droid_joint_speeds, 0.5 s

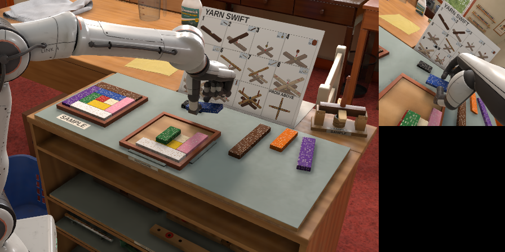R joints -18 9 97 21 44 -55, 641 300 941, 4 11 -99, 73 68 11, 16, tips 25 40 155, 25 90 158, 9 64 89, -14 61 79, -31 60 72. Torso joints 332. Base. Camera 287 -770 1563, 24 82 -52, 96 -27 1

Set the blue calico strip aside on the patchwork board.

[-0.06, 0.50, -0.59, -0.43, 0.13, 0.32, 1.00, 0.000, 0.000, 0.000, 0.000, 0.000, 0.000, 0.000, 0.000, 0.000, 0.000, 0.000, 0.000, 0.000, 0.000, 0.000, 0.000, 0.000, 0.000, 0.000]
